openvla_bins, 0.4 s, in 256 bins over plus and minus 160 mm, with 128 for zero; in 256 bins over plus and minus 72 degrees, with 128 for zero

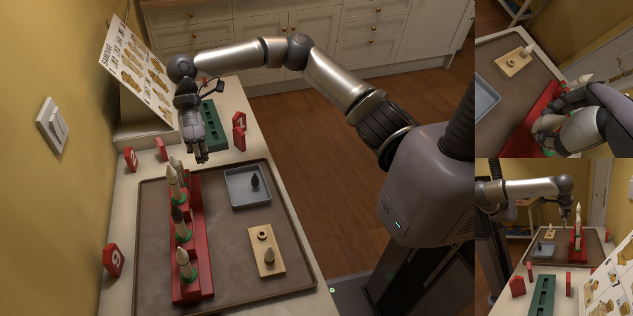R -87 -10 734, 7 73 68, 15 67 -73, 16, tips 12 25 104, 20 53 106, 5 54 105, -8 35 47. Base. Camera 666, -6 -73 -68

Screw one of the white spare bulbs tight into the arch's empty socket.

91 128 149 128 128 128 3 128 128 128 128 128 128 128 128 128 128 128 128 128 128 128
